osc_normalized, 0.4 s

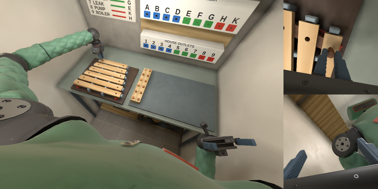R 270 -245 1220, -19 5 98, -39 91 -12, 110. L 772 611 948, 0 0 -100, 100 -1 0, 16. Base. Camera 122 27 1631, 50 16 -85, 31 -95 0

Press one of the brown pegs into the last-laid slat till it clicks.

[-0.003, -0.003, 0.000, 0.000, 0.000, 0.000, -1.00, -0.009, 0.000, -0.148, 0.000, 0.000, 0.000, 0.99, 0.000, 0.000, 0.000]
